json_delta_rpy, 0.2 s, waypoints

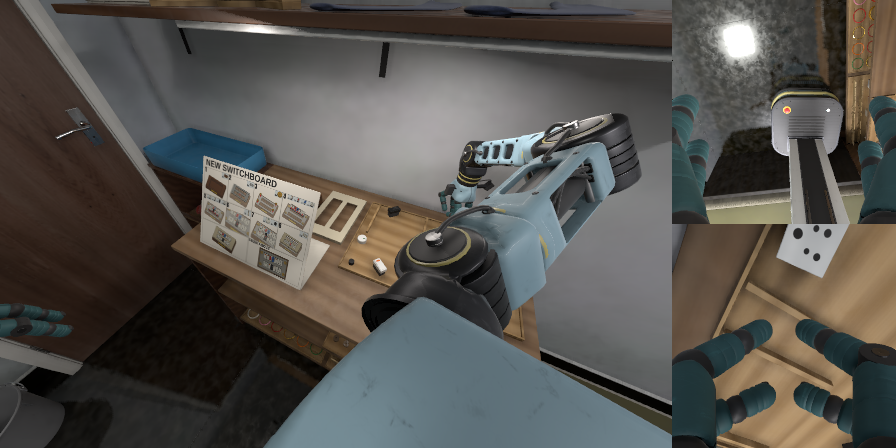R 106 -736 103, 0 1 -100, -67 74 1, 15, tips 19 -15 131, 19 16 131, -19 14 109, -19 -13 109. L 522 142 271, 0 0 -100, 0 -100 0, 112, tips 19 66 131, 19 -66 131, -19 -66 131, -19 66 131. Base. Head -54 46. Camera 99 -68 622, 40 -57 -72, -81 -58 0

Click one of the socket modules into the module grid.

{"right": {"position": {"x": -42.0, "y": -23.6, "z": -5.6}, "rotation": {"roll": -0.5, "pitch": -0.1, "yaw": -19.7}, "thumb": {"thumb_x": 0.0, "thumb_y": 0.1, "thumb_z": 0.0}, "index": {"index_x": 0.0, "index_y": -0.1, "index_z": 0.0}, "middle": {"middle_x": 0.0, "middle_y": 0.0, "middle_z": -0.1}, "ring": {"ring_x": 0.0, "ring_y": 0.1, "ring_z": 0.1}}, "left": {"position": {"x": 0.0, "y": 0.0, "z": 0.2}}, "head": {"pan": 0.2, "tilt": 0.0}}
